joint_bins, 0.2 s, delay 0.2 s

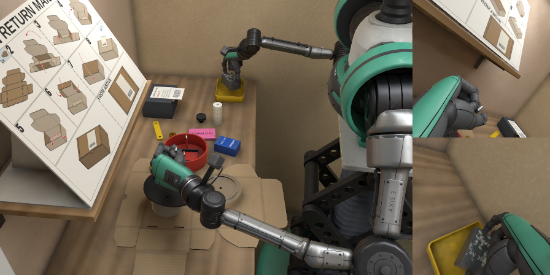R joints -4 42 4 112 11 -83 61, 431 -438 71, 1 1 -100, 64 -77 0, 48, tips 15 2 125, 15 87 121, 6 45 63, -10 42 56, -22 42 51. L joints -7 43 -2 109 128 -26 -13, 481 184 224, 22 -96 -17, -95 -18 -25, 0, tips 9 -38 125, 20 -38 72, 6 -37 71, -9 -37 59, -22 -38 55. Torso joints 320. Base. Camera 238 883 839, 17 -76 -62, -98 -22 0

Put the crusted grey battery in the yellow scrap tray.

128 126 125 122 124 135 129 88 128 128 128 128 128 128 128 128 128 128 128 128 128 128 128 128 128 128 128 128 128 128 0 128 128 128 128 128 128 128 128 128 128 128 128 128 128 128 128 128 128 128
